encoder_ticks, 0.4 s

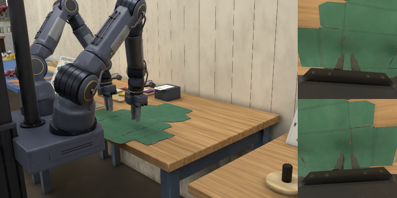R joints -22 53 -1 104 -26 30 44, 428 -13 59, 0 11 -99, 0 -99 -11, 20. L joints -2 41 -10 111 -17 28 10, 428 207 58, 0 -10 -99, 1 -99 10, 20. Torso joints 539. Base. Camera -398 -1141 531, 60 75 -27, 77 -63 -4
1798,2651,2042,3231,1757,2395,2553,20,2025,2513,1936,3315,1859,2361,2157,20,539,0,0,2048

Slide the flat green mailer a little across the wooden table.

1800,2707,2023,3220,1747,2346,2559,20,2042,2572,1930,3307,1854,2308,2154,20,539,0,0,2048
